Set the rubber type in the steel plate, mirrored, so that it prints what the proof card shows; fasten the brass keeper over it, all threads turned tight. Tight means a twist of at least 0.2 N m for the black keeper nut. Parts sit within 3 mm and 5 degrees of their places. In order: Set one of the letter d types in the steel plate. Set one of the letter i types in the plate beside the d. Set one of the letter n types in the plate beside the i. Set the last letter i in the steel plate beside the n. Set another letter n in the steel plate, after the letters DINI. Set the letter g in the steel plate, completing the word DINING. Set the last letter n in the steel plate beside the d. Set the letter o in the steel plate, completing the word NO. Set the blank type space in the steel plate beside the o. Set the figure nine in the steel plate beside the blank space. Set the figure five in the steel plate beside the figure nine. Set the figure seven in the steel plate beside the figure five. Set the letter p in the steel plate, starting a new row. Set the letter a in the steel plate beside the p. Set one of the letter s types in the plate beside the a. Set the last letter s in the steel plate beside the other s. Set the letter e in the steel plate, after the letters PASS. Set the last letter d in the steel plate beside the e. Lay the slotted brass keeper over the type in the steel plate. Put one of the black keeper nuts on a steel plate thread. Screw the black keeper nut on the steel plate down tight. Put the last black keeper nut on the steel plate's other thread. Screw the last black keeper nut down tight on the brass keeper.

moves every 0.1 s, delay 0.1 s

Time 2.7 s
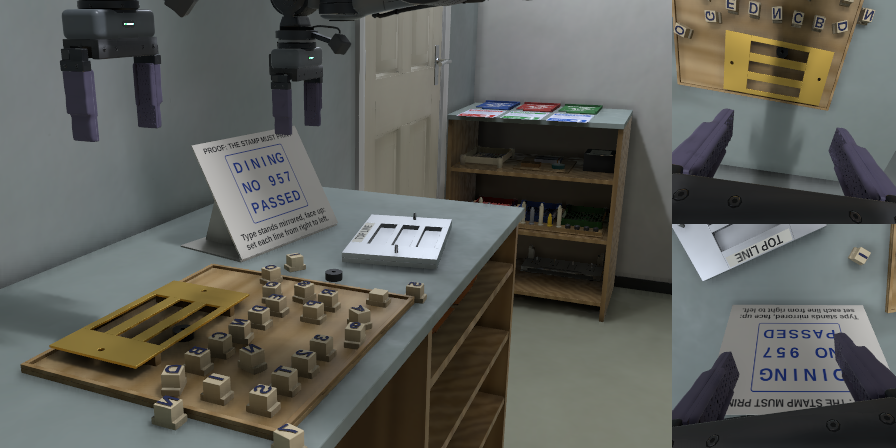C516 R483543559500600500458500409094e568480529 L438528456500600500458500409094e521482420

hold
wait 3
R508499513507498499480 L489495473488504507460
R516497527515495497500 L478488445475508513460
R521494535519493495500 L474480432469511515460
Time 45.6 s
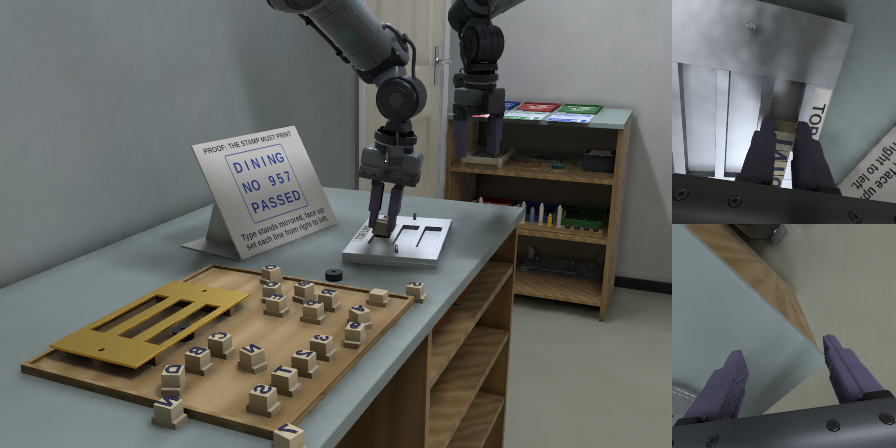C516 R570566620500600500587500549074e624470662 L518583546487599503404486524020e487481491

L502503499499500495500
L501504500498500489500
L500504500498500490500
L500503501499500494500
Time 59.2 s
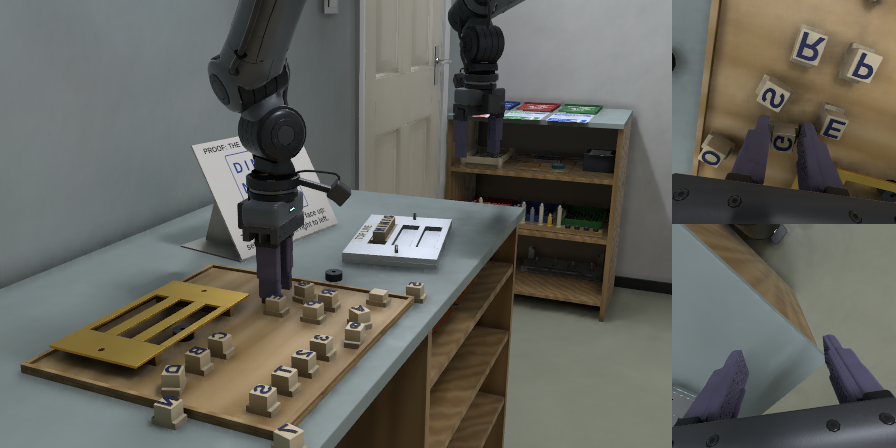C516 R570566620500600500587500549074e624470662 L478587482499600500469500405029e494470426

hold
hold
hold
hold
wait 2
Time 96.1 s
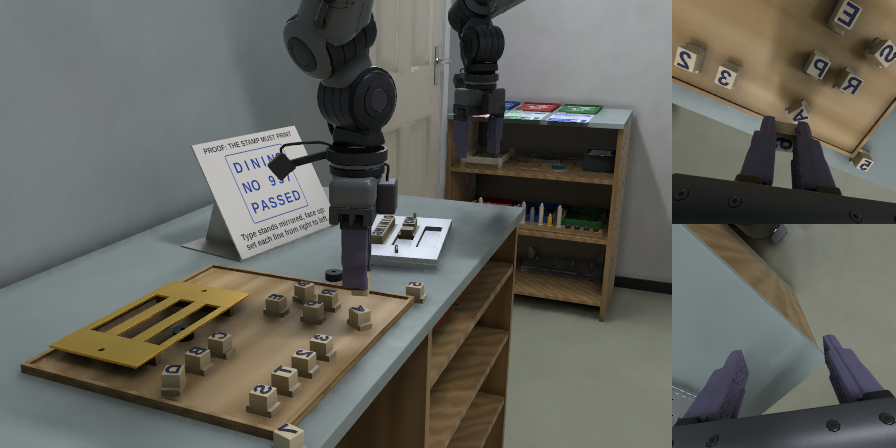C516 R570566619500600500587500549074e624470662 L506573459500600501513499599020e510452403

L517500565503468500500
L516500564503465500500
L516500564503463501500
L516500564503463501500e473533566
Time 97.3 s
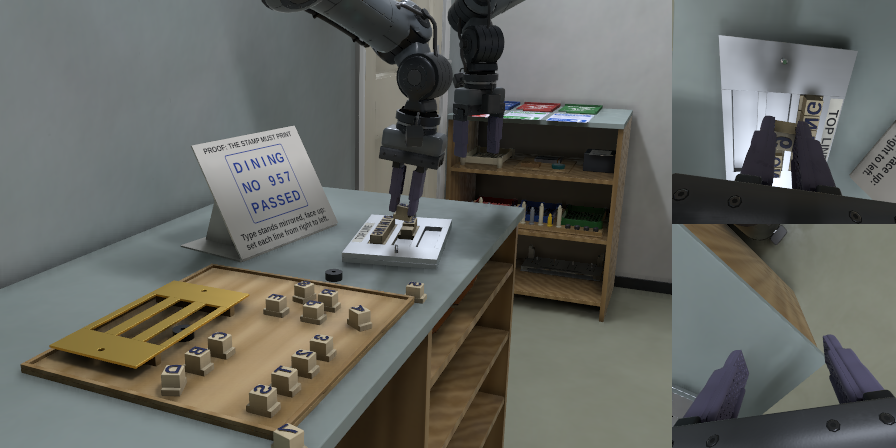C516 R570566620500600500587500549074e624470662 L526575540487599504405486529020e486481488

L502517503
L500509500
L500503500500500500500
hold
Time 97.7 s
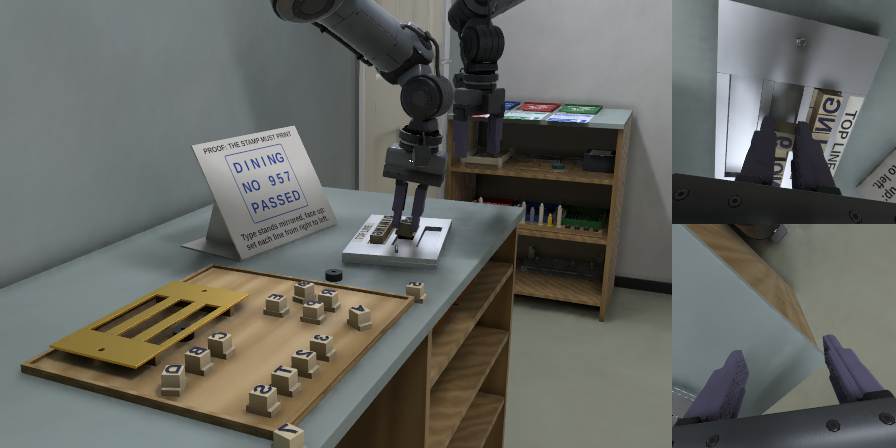C516 R570566619500600500587500549074e624470662 L527582543486599504404486524020e489484491

hold
L500501501
L501503502
L503502501
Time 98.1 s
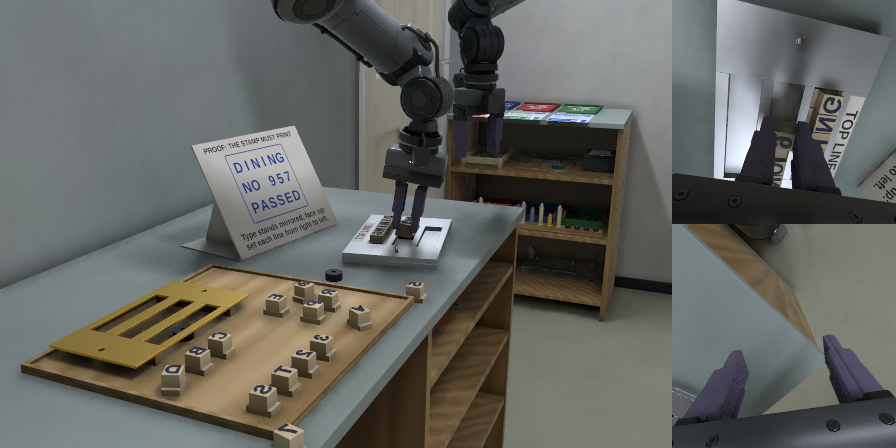C516 R570566620500600500587500549074e624470662 L527583543486599503404486524020e489485492

L503501500500500499500
L501502500498500494500
L500504500497500489500
L500504500498500490500
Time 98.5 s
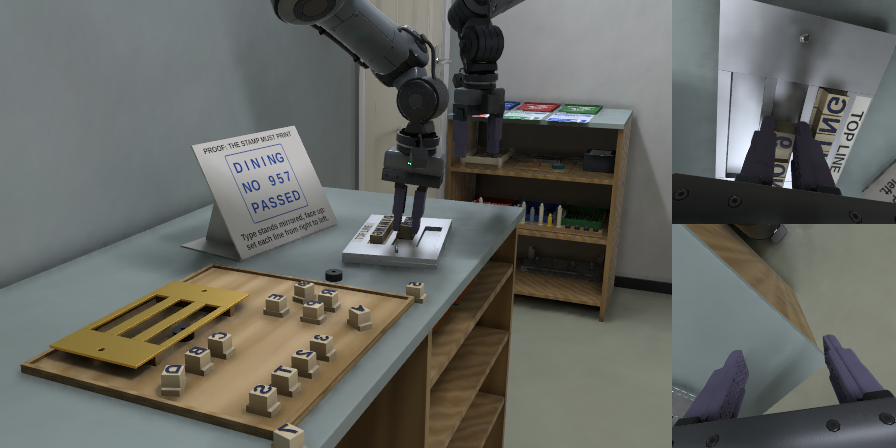C516 R570566620500600500587500549074e624470662 L527584544492600501403492524020e489485491

L500503501499500494500
L500503501
hold
hold
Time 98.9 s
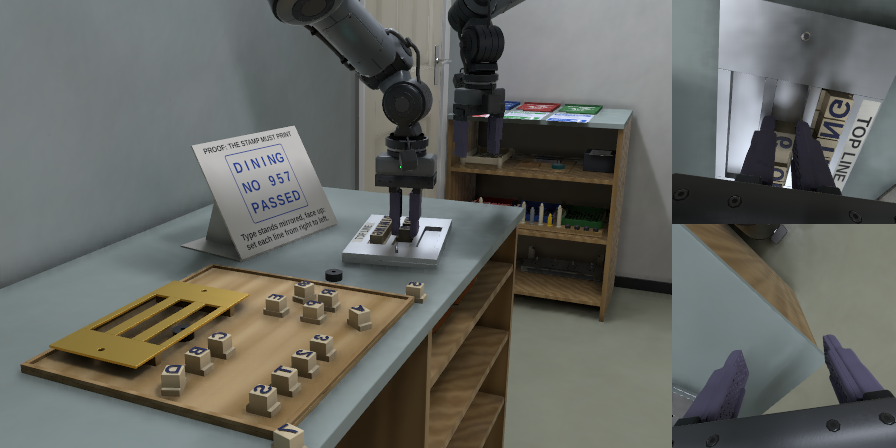C516 R570566620500600500587500549074e624470662 L527585544500600500403500524020e488485489

L500500500
hold
hold
L500500500500500500510
L500500500500500500509
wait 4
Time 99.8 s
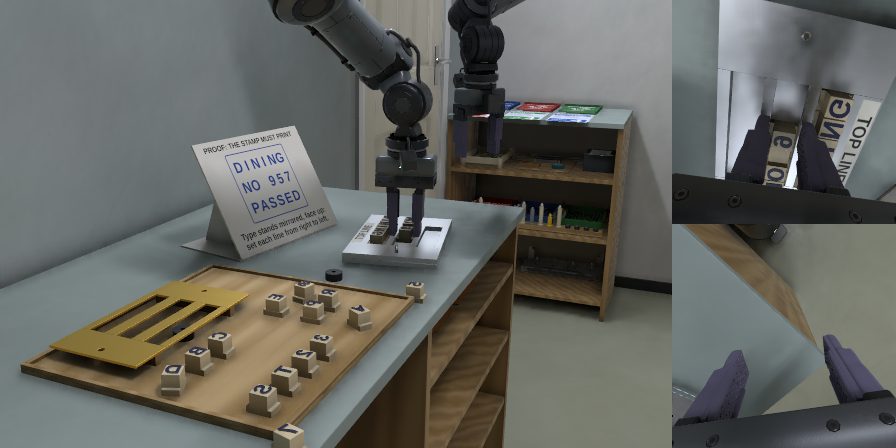C516 R570566620500600500587500549074e624470662 L527585544500600500403500524030e488485489

L500495500
L500486499
L499481489500501500500
L498481471500502500500
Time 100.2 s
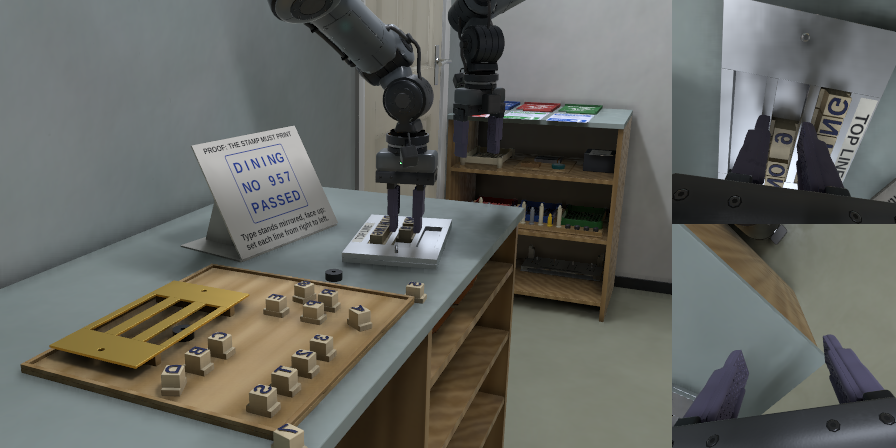C516 R570566620500600500587500549074e624470662 L527582544500600500403500524029e487484489

L498487453500503500500e488487461
L498494442500504500500e490487450
L498499438500505500500
L498500436500506500500
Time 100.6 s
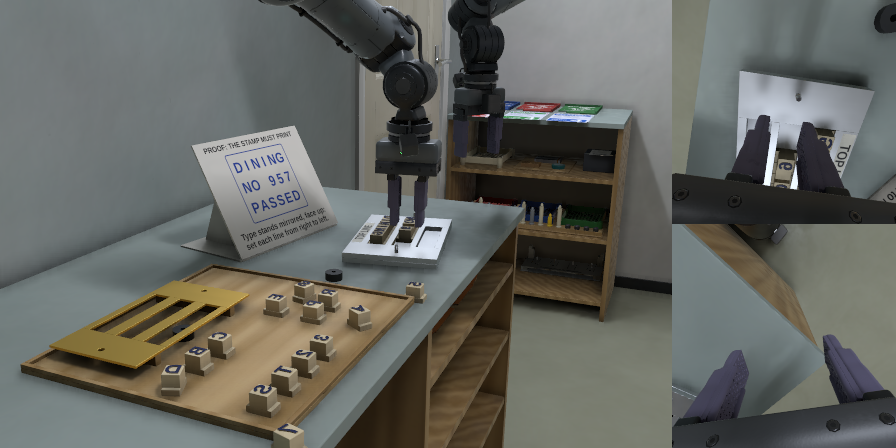C516 R570566620500600500587500549074e624470662 L526577526500600500404500529029e483478473

L499500437500506500500
L499500439499505500500
L499504447499504500500e514483442
L499511459500503500500e516488455
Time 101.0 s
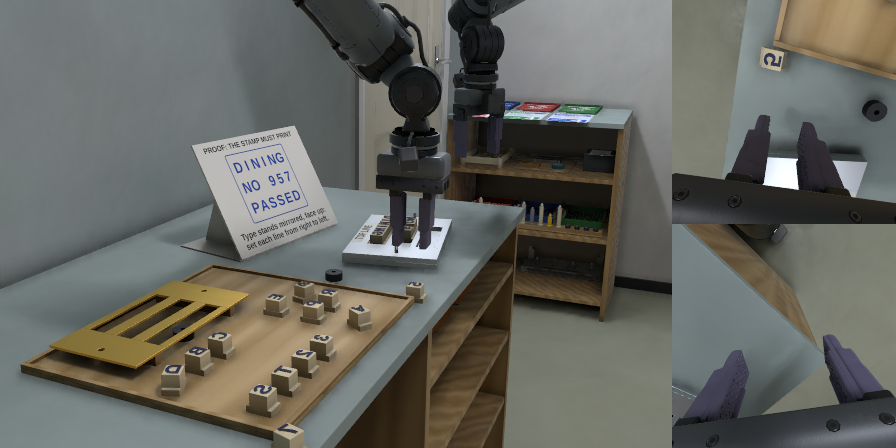C516 R570566619500600500587500549074e624470662 L525576498500600500407500537029e485473443

L499515474e513495472
L499516489e508503488
L499512498e505506496
Le503505498
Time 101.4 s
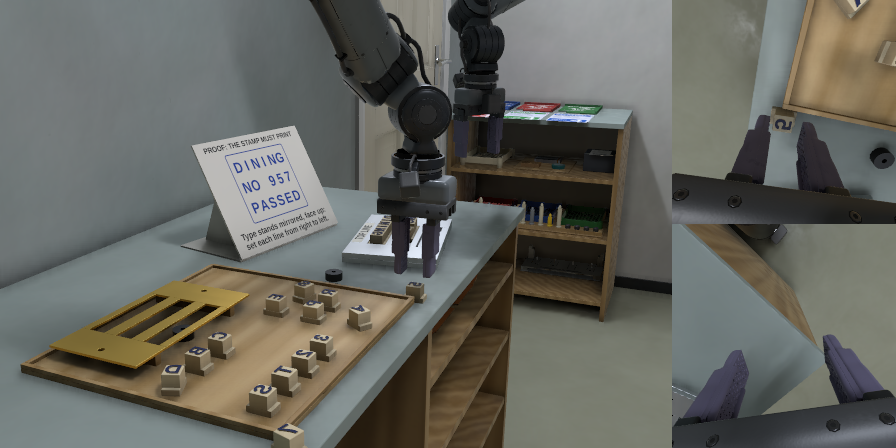C516 R570566619500600500587500549074e624469662 L525582485500600500408500539029e491470430

hold
hold
hold
hold
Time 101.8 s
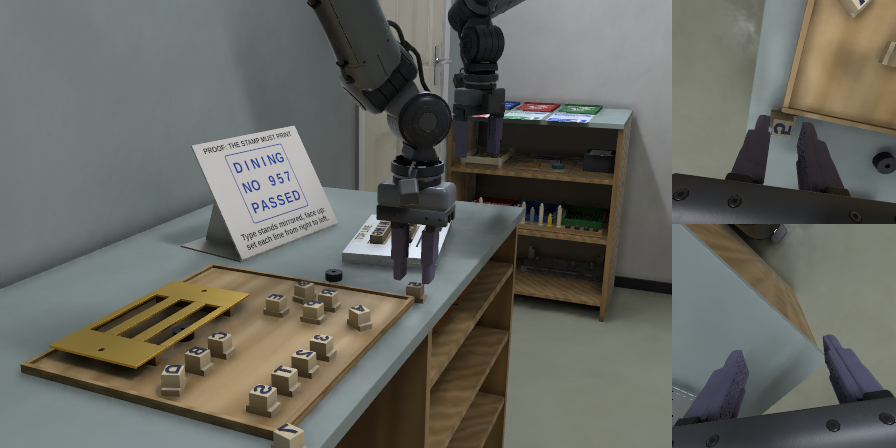C516 R570566620500600500587500549074e624470662 L525583485500600500408500539029e491472430

L500505499
L500509497500499500500
L501510497
L500509499
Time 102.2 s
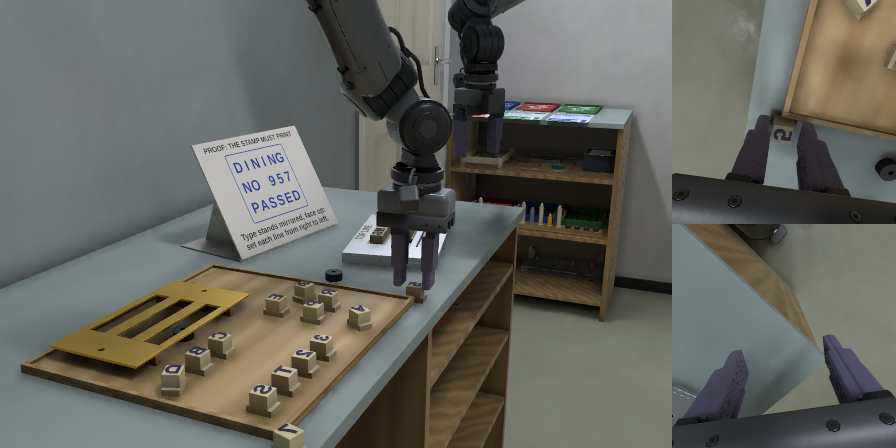C516 R570566620500600500587500549074e624470662 L525586485500600500408500538029e492472430

hold
hold
L500500500
L500500500500500500484
hold
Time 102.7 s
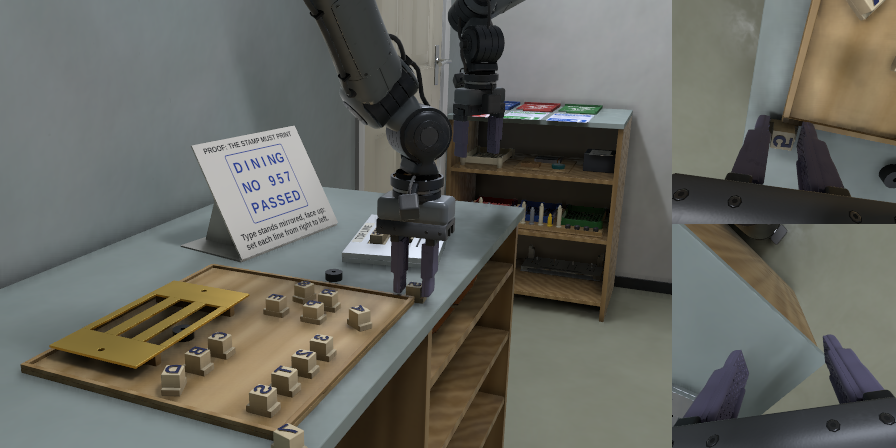C516 R570566620500600500587500549074e624470662 L525588485500600500408500538029e492473430

hold
hold
hold
hold
hold
L500500500500500500490
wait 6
L500492500
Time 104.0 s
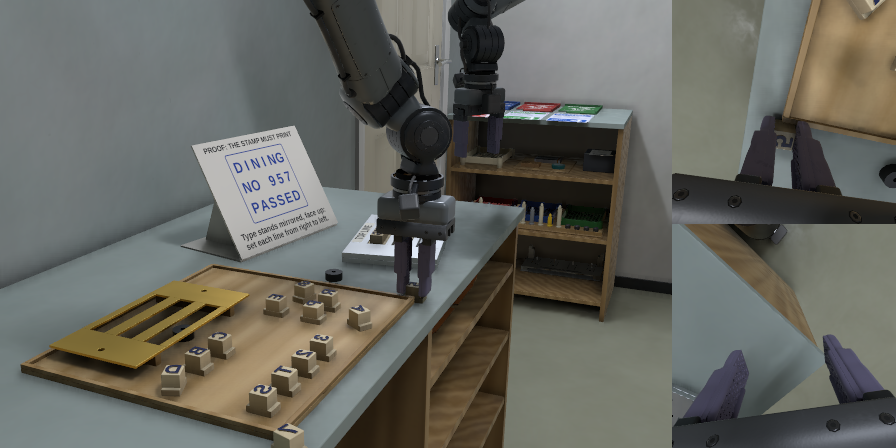C516 R570566620500600500587500549074e624470662 L525588485500600500408500538020e492474430

L500482500
L500470502
L500463509500499500500e492486503
L500472528501498501500e483497529
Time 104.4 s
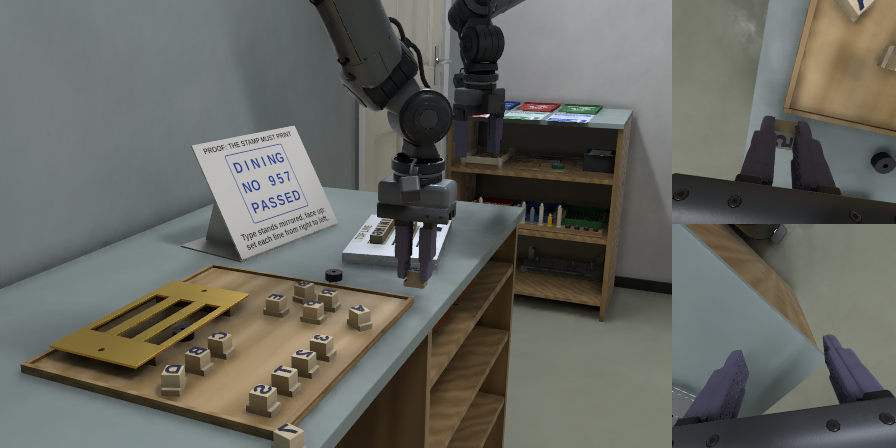C516 R570566619500600500587500549074e624470662 L525580485500600500408500538020e492470428

L500487548501497503500
L501497559501496504500
L501500560501495504500
L501500558501494504500e493516572
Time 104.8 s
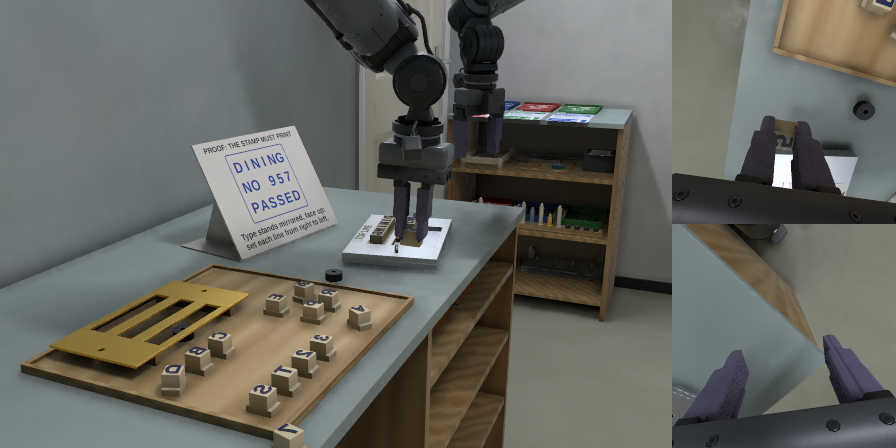C516 R570566620500600500587500549074e624470662 L525572503496600502406495534020e484473448

L501500558502495505500e498510571
L501500557502496505500e500501570
L501503551501496503500e505499560
L500513534500497502500e508505536
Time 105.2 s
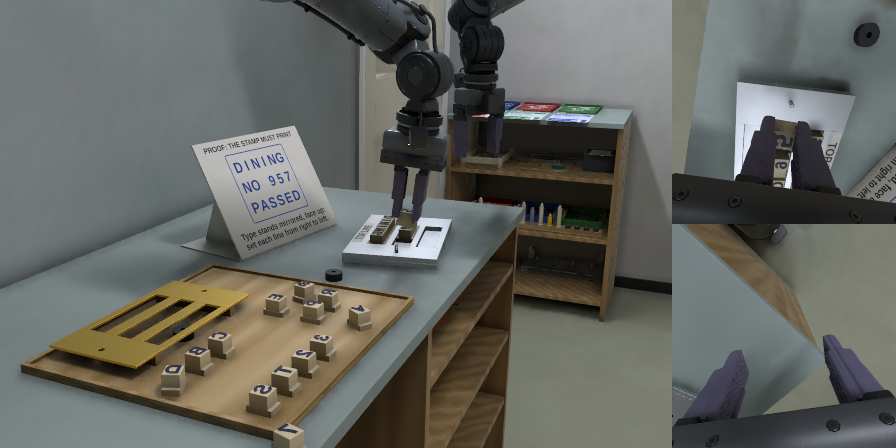C516 R570566620500600500587500549074e624470662 L526573528489599503404488527020e483478479

L500522517
L500522506
L500515501501500500500
L500507499
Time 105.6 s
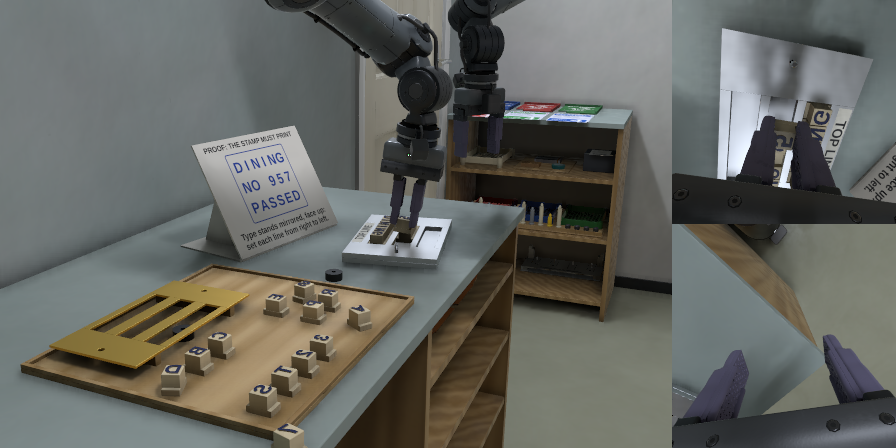C516 R570566620500600500587500549074e624470662 L526580538487599503404487524020e486481489

L500502499
hold
hold
L500502501
L501504502
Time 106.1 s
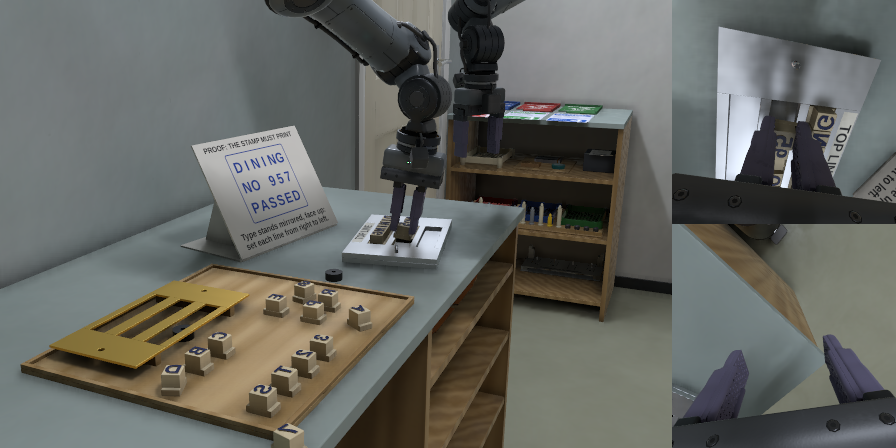C516 R570566620500600500587500549074e624470662 L526582538487599504404486524020e487482488

L502504502
L503502500
L501502499498500495500
L500504500497500489500
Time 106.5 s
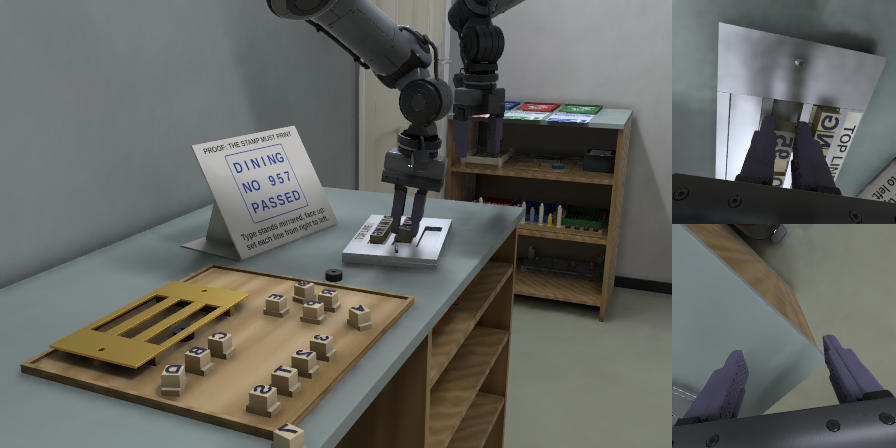C516 R570566620500600500587500549074e624470662 L526583539487599504404486524020e487483489

L500504500498500490500
L500503501499500494500
L500502501
L500502501
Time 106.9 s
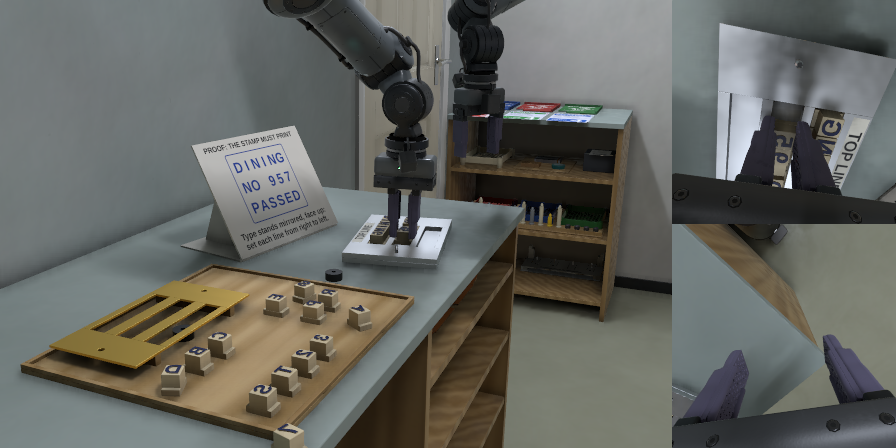C516 R570566619500600500587500549074e624470662 L526585539499600500403499525020e486483486

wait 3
L500500500500500500510
L500500500500500500509
hold
hold
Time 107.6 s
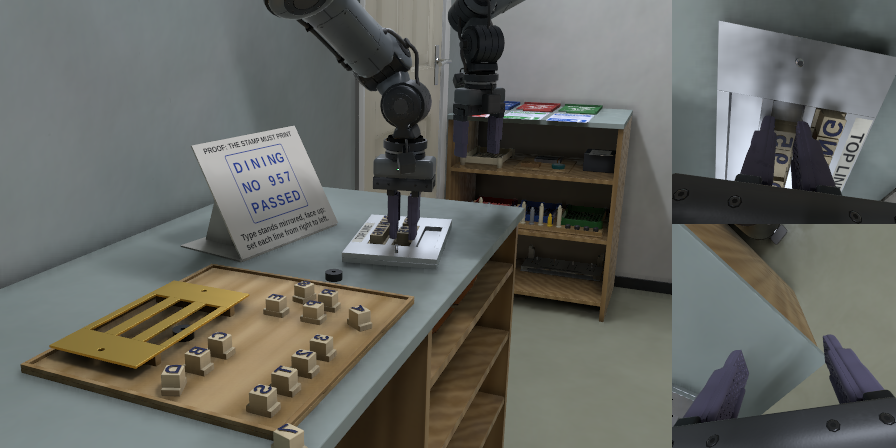C516 R570566620500600500587500549074e624470662 L526585539500600500403500525020e486483486

hold
hold
L499495500
L499487499
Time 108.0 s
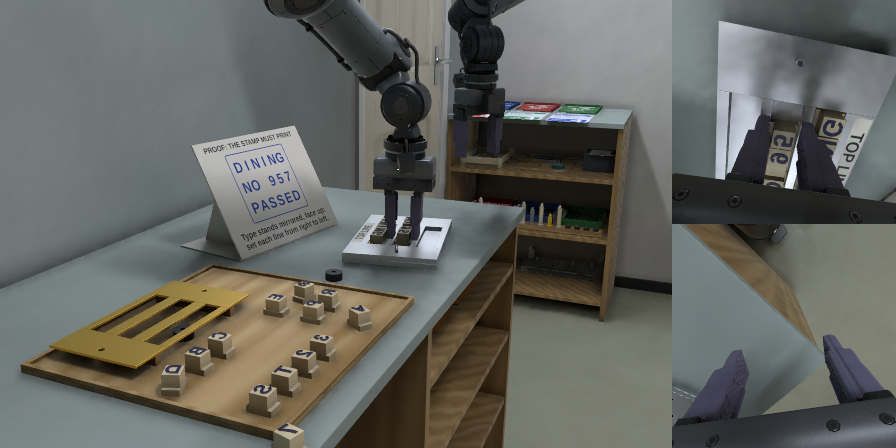C516 R570566620500600500587500549074e624470662 L526585539500600500403500525029e486483486

L497481490
L493481474500502500500e488484477
L489486457500503500500e488482461
L486494446500504500500e491484446
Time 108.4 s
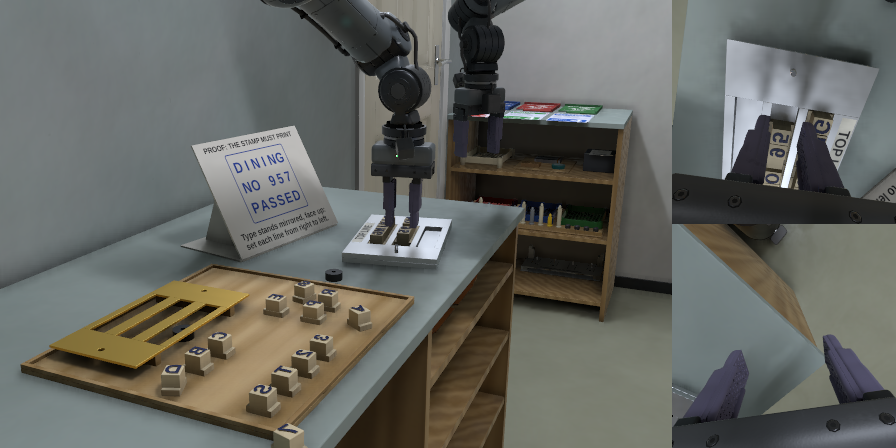C516 R570566620500600500587500549074e624470662 L524578534500600500403500526029e483478480

L485499442500504500500e497485438
L485500440499505499500e503484435
L485500441500505500500e508480434
L485500441500505500500
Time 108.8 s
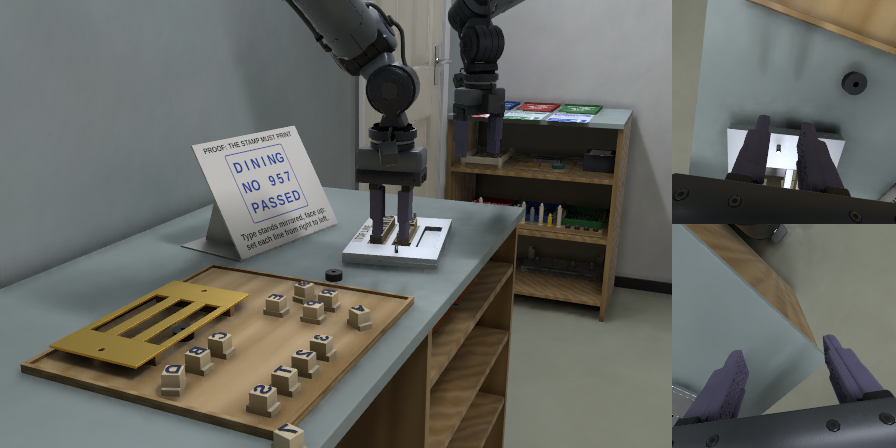C516 R570566620500600500587500549074e624469662 L518576509500600500405500532029e481471455

L485500441500506500500
L485501441500506500500e532482433
L485500441500506500500e539482437
L485500440500507500500e540478446
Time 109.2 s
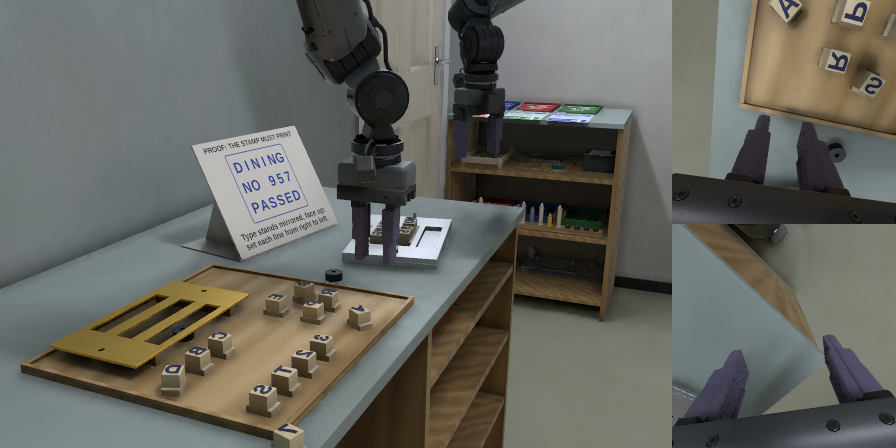C516 R570566620500600500587500549074e624470662 L511577484500600500408500540029e491462425

L484500441500507500500e542479453
L484500441500507500500
L485500440500507500500
L484500441500506501500
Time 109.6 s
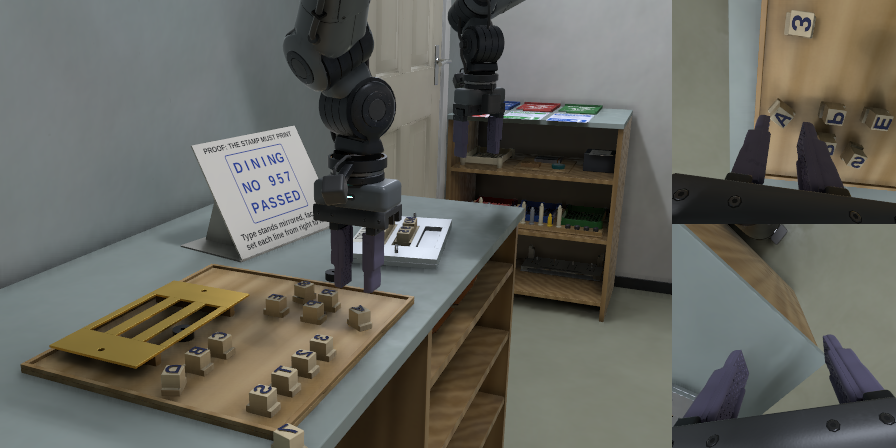C516 R570566620500600500587500549074e624470662 L504577457501600500413500549029e509453404

L484500441500506501500
L485500441500506500500
L485500441499506500500
L484500442500505500500
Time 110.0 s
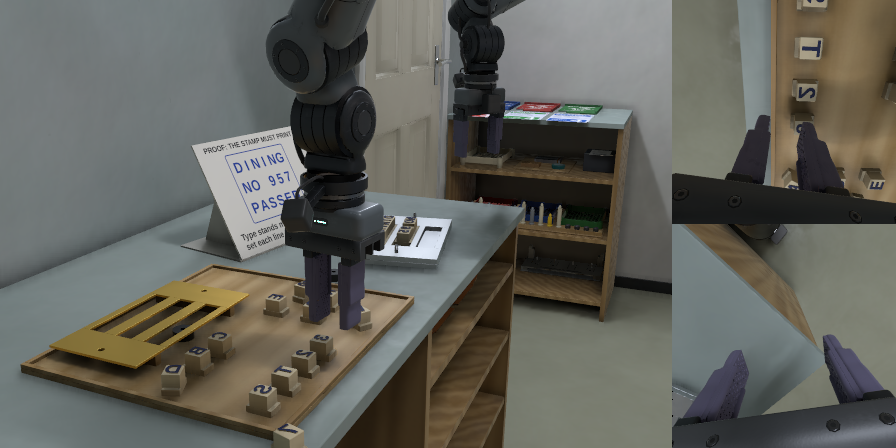C516 R570566620500600500587500549074e624470662 L498577431500600500417500557029e523446395

L485501443500505500500
L486500443500504500500
L487503451500503500500
L490510463499502500500
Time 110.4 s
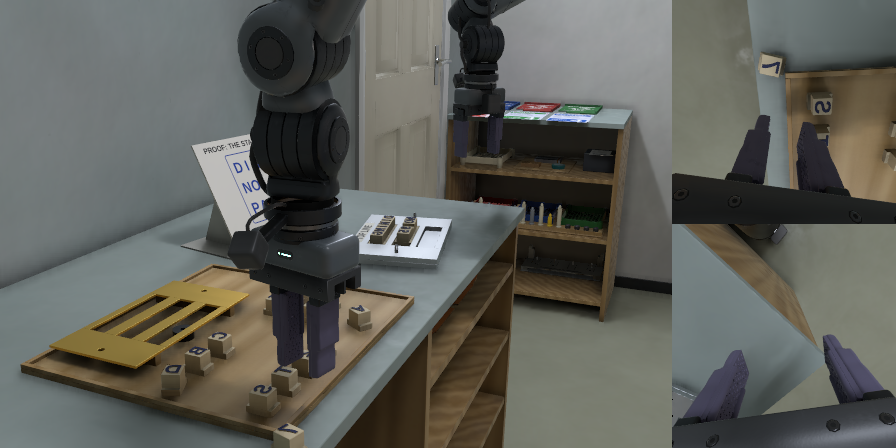C516 R570566620500600500587500549074e624470662 L491577406500600501422500562029e527443392

L493515478499502501500
L497516491
L500512497500500500500
hold
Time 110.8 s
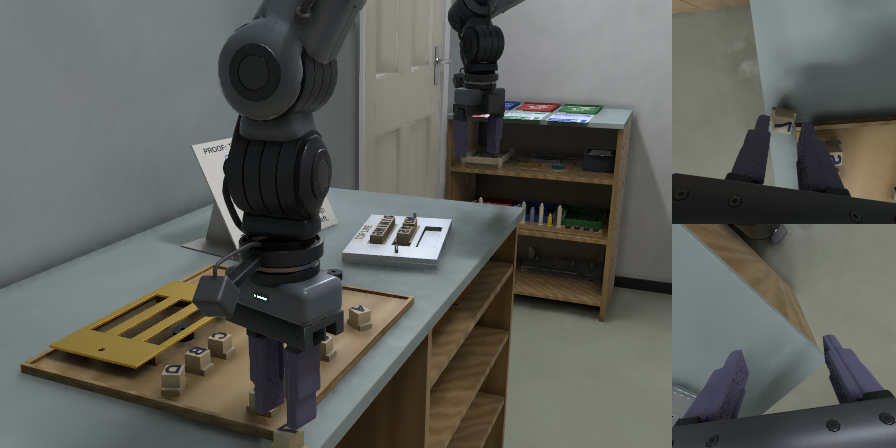C516 R570566620500600500587500549074e624470662 L488582394500600500424500565029e523446394

hold
hold
L499506500
L498511500500501500500
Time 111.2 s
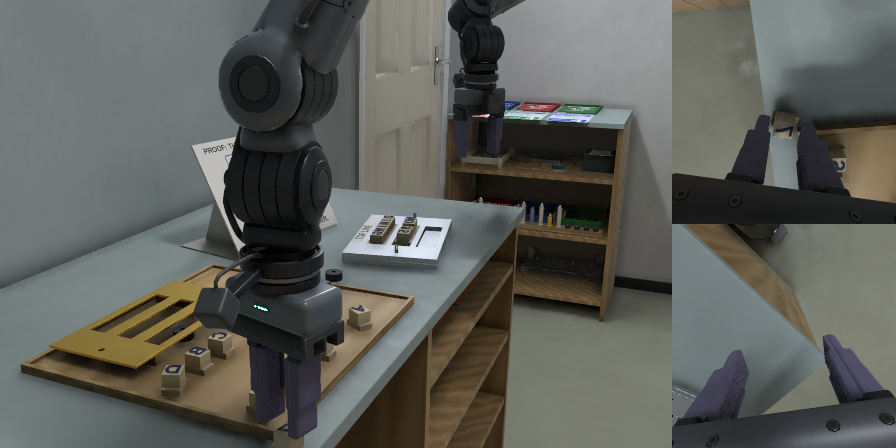C516 R570566620500600500587500549074e624470662 L488583394500600500424500564029e522446395

L499511500
L500507499
L501504499
L500501500
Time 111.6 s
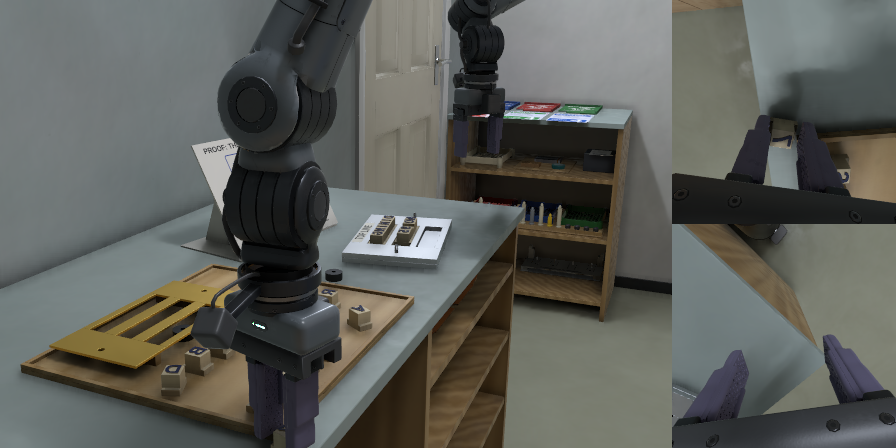C516 R570566620500600500587500549074e624470662 L487588394500600500424500565029e519449397

hold
L499500500500500500484
L500500500
hold
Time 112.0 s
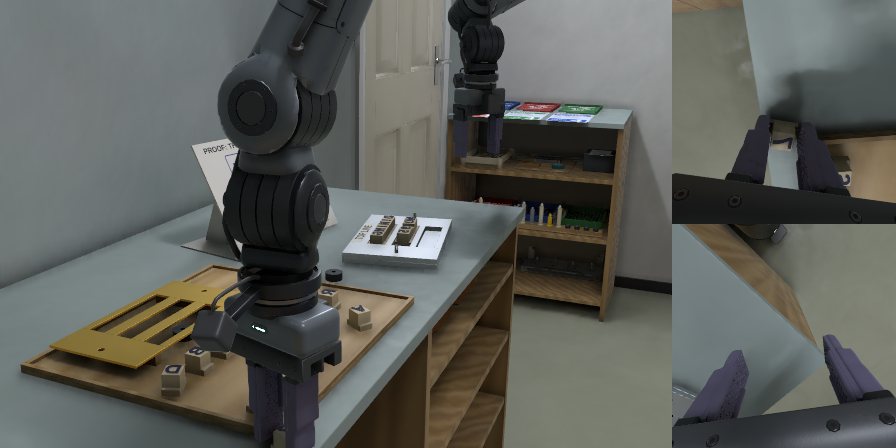C516 R570566620500600500587500549074e624470662 L487588394500600500424500565029e519449397

hold
hold
hold
hold
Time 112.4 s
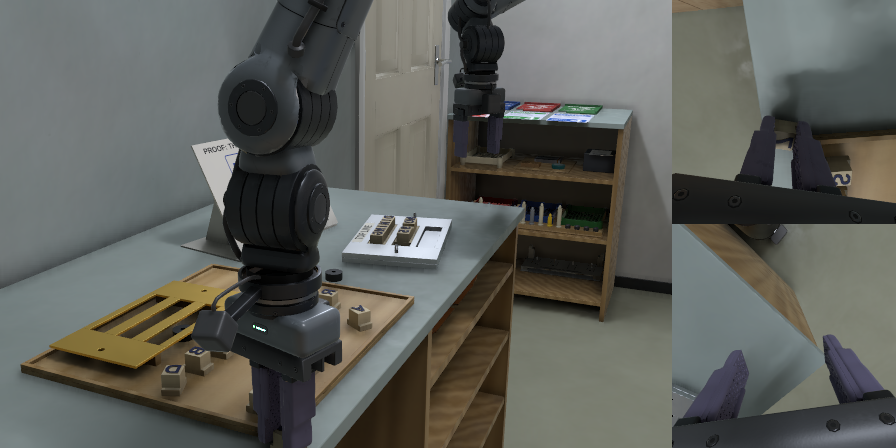C516 R570566620500600500587500549074e624470662 L487588394500600500424500565020e519449397

hold
L500490500500500500490
L500479501
L502467505500499500500
L504462514
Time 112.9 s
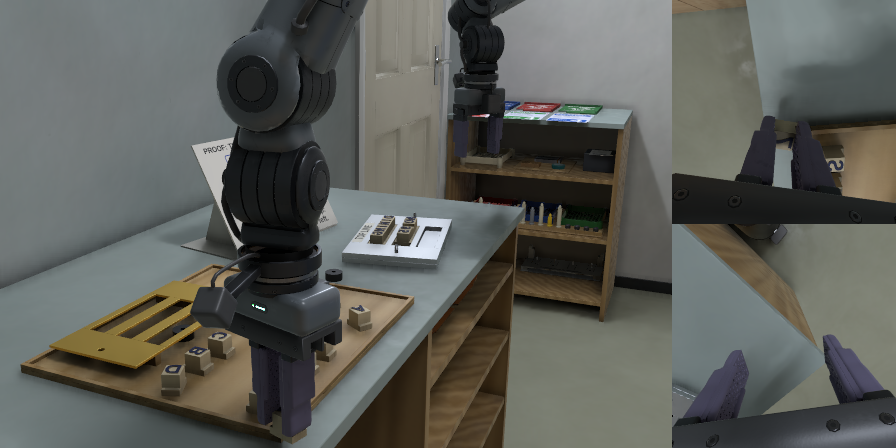C516 R570566620500600500587500549074e624470662 L487582395500600500424500565020e522447395

L509474534500498500500
L514491552501496501500
L516499562501495501500
L516500562501495501500
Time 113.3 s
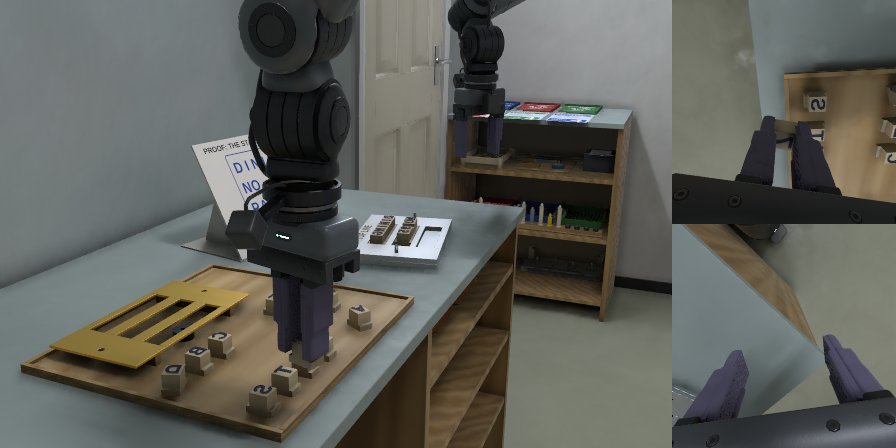C516 R570566620500600500587500549074e624470662 L492572411499600500421499561020e530440391

L516500561502495501500
L516500561502494501500
L516500561501494502500
L516500561501494502500
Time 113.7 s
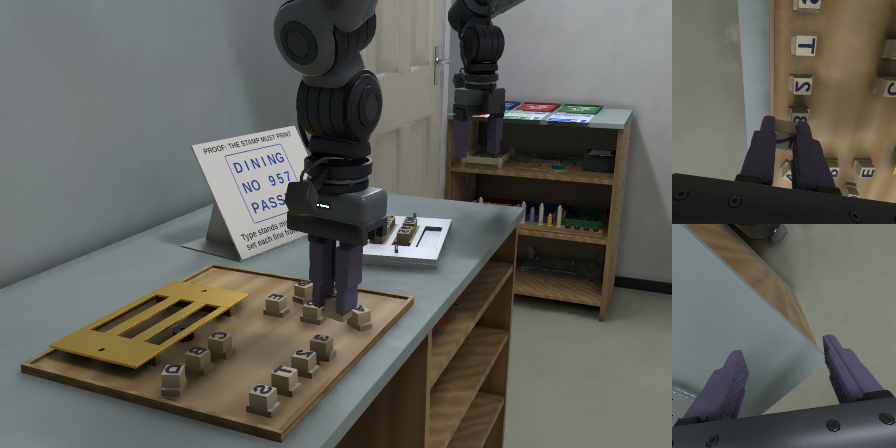C516 R570566619500600500587500549074e624470662 L499572438497600502416496554020e525444394

L516501560502493501500
L516501560501493501500e463523525
L515500560501493502500e458524534
L514499560501493502500e458527541
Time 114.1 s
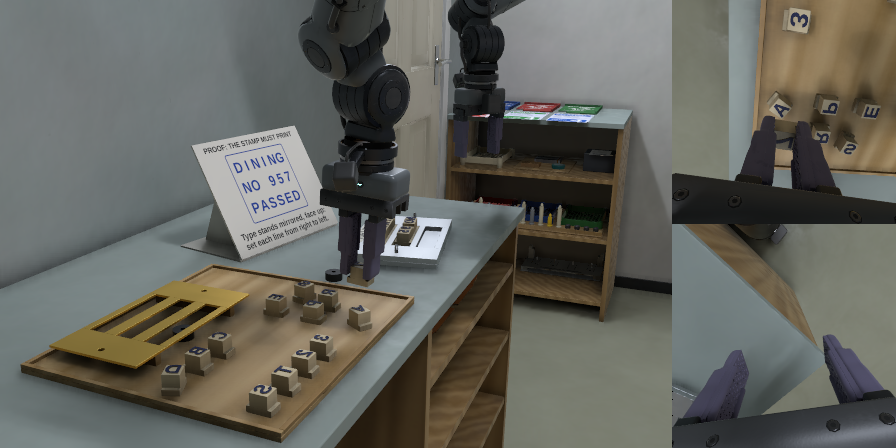C516 R570566619500600500587500549074e624470662 L506573465494600503411493546020e512453402

L517500560501493501500
L517500561501493501500
L516500561501493502500
L515500560500494502500e470532575
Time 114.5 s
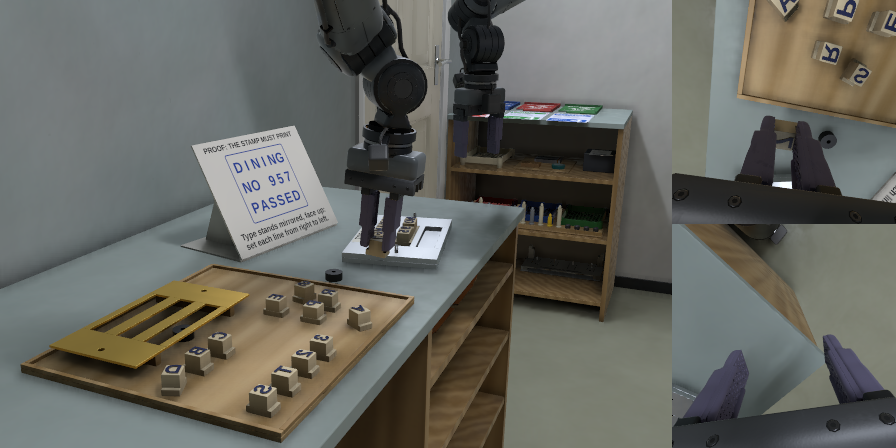C516 R570566620500600500587500549074e624470662 L513572492491599504407490536020e494466423

L516500560500494501500e478529581
L515500561500494501500e487525581
L516500560500495501500e491513584
L516502555500496501500e493498584
